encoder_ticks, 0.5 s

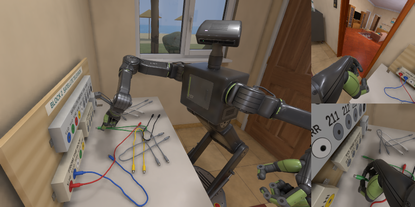R joints 102 19 -113 88 -103 94 11, 564 -155 93, 55 5 -84, -32 -91 -27, 1, tips 18 35 106, 19 57 108, 6 45 62, -11 43 55, -22 42 50. L joints 107 126 -87 126 100 -47 59, 344 446 260, 53 -63 -57, -76 -65 0, 11, tips 17 -29 106, 17 -65 108, 6 -44 74, -10 -40 66, -22 -39 59. Torso joints 372. Base. Camera 665 529 574, -46 -77 -45, -87 50 3
3210,2270,757,3049,873,3116,2171,1,18,35,106,19,57,108,6,45,62,-11,43,55,-22,42,50,3266,3477,1058,3485,3183,1513,2722,11,17,-29,106,17,-65,108,6,-44,74,-10,-40,66,-22,-39,59,372,0,0,2048

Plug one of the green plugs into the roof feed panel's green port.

3155,2145,831,2906,872,3027,2201,0,19,43,102,20,49,103,6,45,62,-11,43,55,-22,42,51,3266,3476,1059,3486,3182,1514,2724,11,17,-29,106,17,-66,107,6,-44,74,-10,-41,65,-21,-40,59,372,0,0,2048
